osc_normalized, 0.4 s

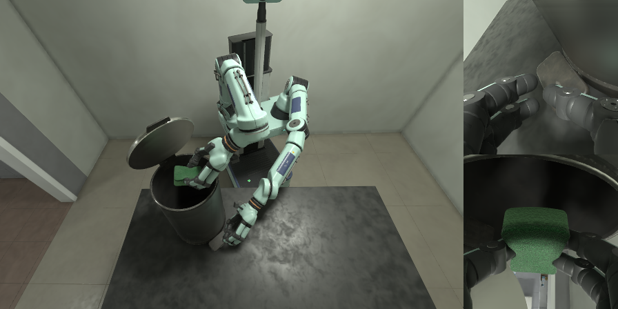R 595 -539 384, -12 -76 -64, 99 -16 0, 42, tips 0 -37 177, 15 28 178, -15 26 178. L 723 -475 38, 33 -82 -48, -87 -7 -49, 4, tips 0 14 176, 15 -13 178, -15 -13 178. Camera 1037 -519 968, -62 18 -76, 34 94 -5

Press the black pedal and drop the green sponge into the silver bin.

[-0.004, -0.017, -0.024, 0.000, 0.000, 0.000, 0.65, 0.000, 0.000, 0.000, 0.000, 0.000, 0.000, 0.000, 0.000, 0.000, 0.000, 0.000, 0.000, 0.000, 0.000, 0.000, 0.75, 0.000, 0.000, 0.000, 0.000, 0.000, 0.000, 0.000, 0.000, 0.000]
